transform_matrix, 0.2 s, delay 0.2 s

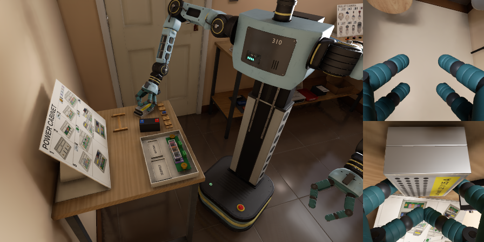R 398 -460 45, 73 13 -67, -18 98 0, 48, tips 19 -30 130, 19 34 131, -19 5 124, -19 -5 124. L 423 410 152, 76 -13 -64, 17 99 0, 30, tips 19 23 131, 19 -23 131, -19 -24 131, -19 23 131. Base. Camera 935 346 733, -56 -53 -64, -70 71 2
right matrix: -0.660 -0.180 0.729 0.398 -0.119 0.984 0.135 -0.460 -0.742 0.002 -0.671 0.045; gripper: 0.048; thumb: 0.019 -0.030 0.130; index: 0.019 0.034 0.131; middle: -0.019 0.005 0.124; ring: -0.019 -0.005 0.124
left matrix: -0.632 0.172 0.755 0.423 0.113 0.985 -0.130 0.410 -0.767 0.003 -0.642 0.152; gripper: 0.030; thumb: 0.019 0.023 0.131; index: 0.019 -0.023 0.131; middle: -0.019 -0.024 0.131; ring: -0.019 0.023 0.131
base: 0.000 0.000 0.000

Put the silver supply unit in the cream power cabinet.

right matrix: -0.659 -0.180 0.730 0.399 -0.120 0.984 0.135 -0.460 -0.742 0.002 -0.670 0.045; gripper: 0.033; thumb: 0.019 0.004 0.117; index: 0.019 -0.018 0.105; middle: -0.019 -0.014 0.111; ring: -0.019 0.015 0.112
left matrix: -0.632 0.173 0.755 0.423 0.113 0.985 -0.131 0.410 -0.767 0.002 -0.642 0.152
